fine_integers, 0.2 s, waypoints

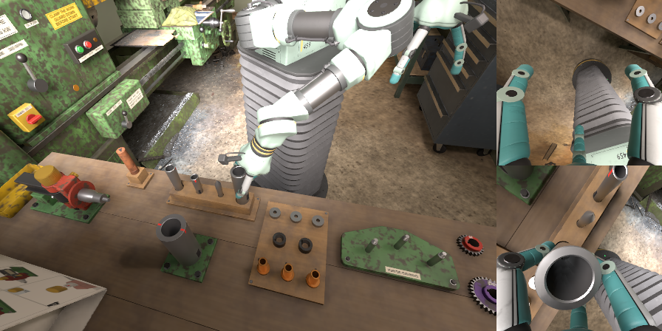R 285 -476 112, -31 -26 -91, -67 74 2, 23, tips 0 -49 146, 4 1 147, -5 2 147. L 450 -60 358, 0 0 -100, 0 -100 0, 142, tips 0 82 147, 71 -41 147, -71 -41 147. Base. Camera 647 -686 641, -56 36 -75, 61 78 -8
28453,-47598,11206,9952,-25529,1868,2304,0,-4902,14624,414,97,14733,-505,155,14725,44972,-6020,35825,-31394,-6,26,14210,0,8201,14657,7108,-4107,14653,-7108,-4105,14653,0,0,0

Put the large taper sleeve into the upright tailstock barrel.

28433,-47521,11275,9951,-25540,1935,4098,0,-2699,14225,-2191,-1295,12634,2188,-1241,12632,44947,-5988,35854,-31401,-6,30,14210,0,8202,14656,7108,-4107,14652,-7109,-4105,14653,-3,2,3
